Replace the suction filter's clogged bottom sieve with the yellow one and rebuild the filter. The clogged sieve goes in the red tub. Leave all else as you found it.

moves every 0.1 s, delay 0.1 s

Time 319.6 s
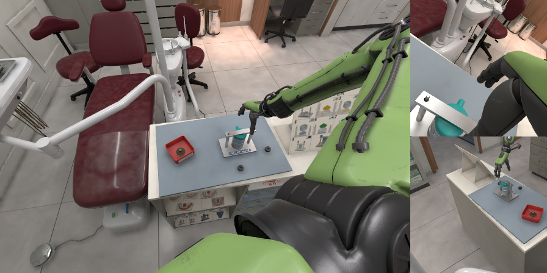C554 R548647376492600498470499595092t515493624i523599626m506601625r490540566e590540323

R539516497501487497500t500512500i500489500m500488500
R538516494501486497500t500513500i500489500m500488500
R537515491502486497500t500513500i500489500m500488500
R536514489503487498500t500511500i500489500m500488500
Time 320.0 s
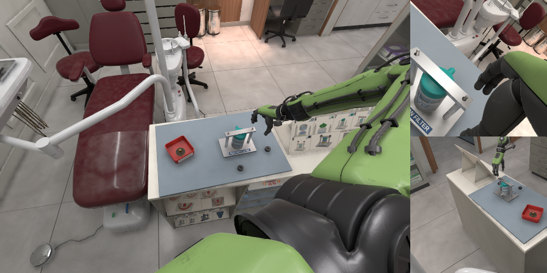C554 R567655374498600498449501586057t515511624i523582626m506583625r490540566e601551312

R532513488503488498500t500503500i500498500m500497500
R526511489502490499500t501519496i500490498m500490497r500501498
R514506494501495499500t500503500i500497500m500497500r500501500
R504502498t500504499i500496499m500496499r500500501
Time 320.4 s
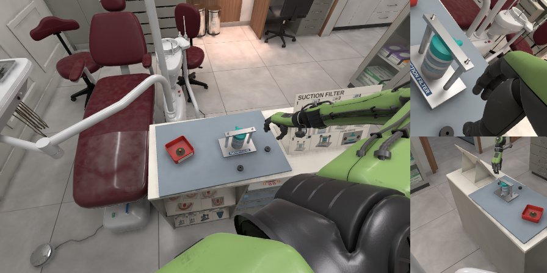C554 R579660369499600502435498576032t516526623i523572625m506572624r490541565e606557306

Rt501517495i499489498m500490498r500500499
R499499500500500500500t500496501i500501501m500501501r500499500
Ri501503501
R500500500r500500501
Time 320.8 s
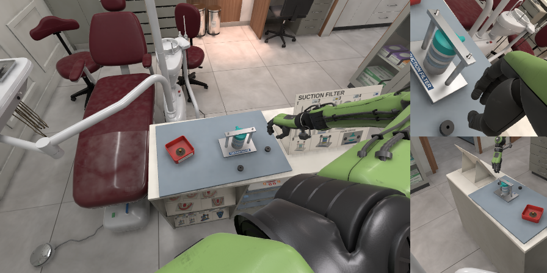C554 R580660369500600502435498576022t516531623i523568625m506568624r490540565e606557305

Rm500502500
R500504500i500501500e500504500
R500511500e500512500
R500519500e500519499
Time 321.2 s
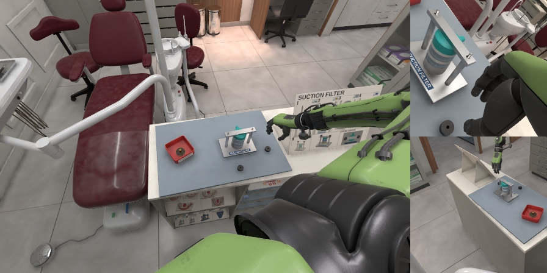C554 R580660369500600502435498576036t515521625i524572625m506572625r490540566e606557305

R500525501e501523498
R499528501e501525497
R499526501e501523498
R499525502e500522499
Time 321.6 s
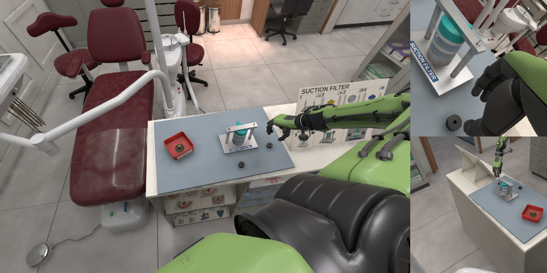C554 R580661368500600503436498576036t515521625i524572625m506572625r490540566e606558305

R499524502e500522500
R499525502e500522500
R500522502e499520501
R500515502e498516503
